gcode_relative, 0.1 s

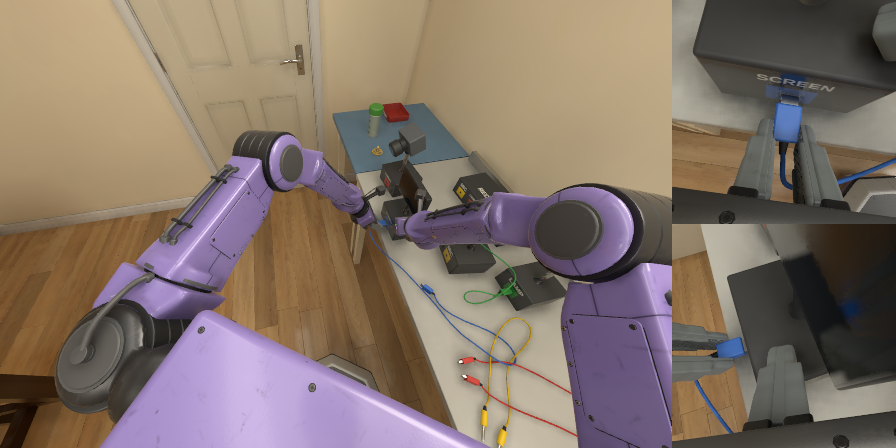R 622 -7 93, 63 22 -75, 41 -91 8, 0. L 625 78 34, 32 -48 -82, -82 -57 1, 20. Base. Camera 117 28 711, 54 22 -81, 38 -92 0

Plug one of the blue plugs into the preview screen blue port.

T1 G91 G1 X-0.7 Y0.3 Z-2.5
T2 G91 G1 X2.5 Y-3.2 Z0.0 A0.0 B0.0 C0.0 S0.0
